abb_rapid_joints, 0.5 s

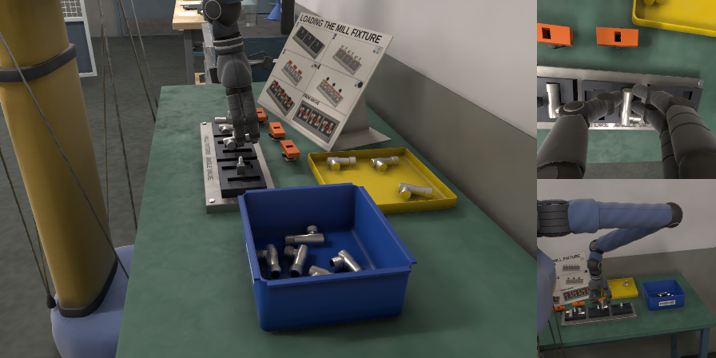R joints 78 62 -119 133 -62 -40 -125, 453 -346 80, 16 -6 -99, 16 -98 9, 13, tips 0 -17 176, 15 19 177, -15 19 178. Torso joints 935. Base. Camera 485 -1255 456, 2 88 -47, 100 -2 0
MoveAbsJ [78.1,62.0,-119.1,133.3,-62.5,-40.4,-124.6], vmax, fine, tool0;
g_MoveTo 13.4;
Set_thumb [0.0,-17.0,175.8];
Set_index [15.2,18.9,177.5];
Set_middle [-15.2,18.7,177.6];
Set_torso [934.8];
Set_base [0.0,0.0,0.0];

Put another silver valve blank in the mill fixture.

MoveAbsJ [77.0,61.7,-119.1,132.3,-61.3,-40.9,-125.7], vmax, fine, tool0;
g_MoveTo 0.0;
Set_thumb [0.0,4.1,165.8];
Set_index [15.2,1.0,170.5];
Set_middle [-15.2,0.9,170.6];
